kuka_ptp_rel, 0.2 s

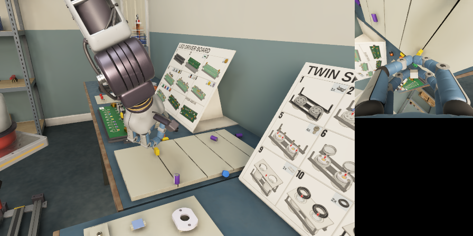R joints 91 31 119 49 52 64, 442 -444 77, 60 13 -79, -79 28 -55, 0, tips 18 -8 144, 18 5 143, -18 15 146, -18 -15 146. Torso joints 361. Base. Camera -45 -692 339, 87 32 -37, 35 -94 0

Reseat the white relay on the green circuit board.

PTP_REL {A1 3.34, A2 3.37, A3 0.91, A4 11.00, A5 5.48, A6 -19.18}
GRIP(7.5)
SET_thumb({thumb_x 0.0, thumb_y -3.7, thumb_z 0.9})
SET_index({index_x 0.0, index_y 5.1, index_z 1.9})
SET_middle({middle_x 0.0, middle_y 5.5, middle_z 2.0})
SET_ring({ring_x 0.0, ring_y -5.2, ring_z 1.8})
